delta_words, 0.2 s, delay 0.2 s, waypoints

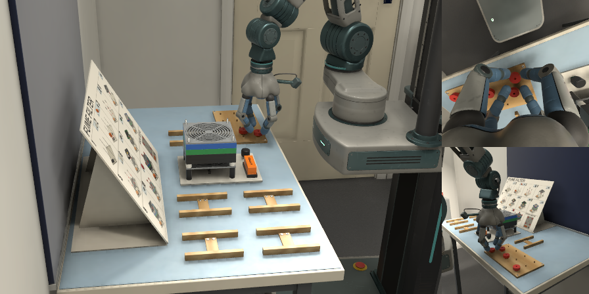R 114 653 1489, 0 100 0, -85 0 -53, 34, tips 0 -27 157, 27 0 157, 0 27 157, -27 0 157. Base. Camera 696, 1 44 90, 100 -1 0

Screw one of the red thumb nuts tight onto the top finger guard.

R right 1 down 15 open 1t500500500i500500501m500500500r500500501 B500500500
